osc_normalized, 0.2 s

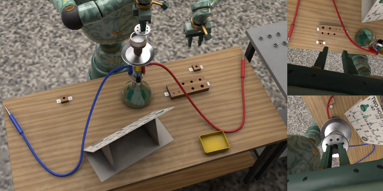R 326 71 541, 0 -1 -100, 98 -21 1, 17. L 376 308 411, 0 1 -100, -14 -99 -1, 36. Base. Camera 1379 -308 1719, -51 19 -84, 31 95 3

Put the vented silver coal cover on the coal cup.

[0.006, 0.018, -0.065, 0.000, 0.000, 0.000, 1.00, 0.000, 0.000, 0.000, 0.000, 0.000, 0.000, 0.35, 0.000, 0.000, 0.000]
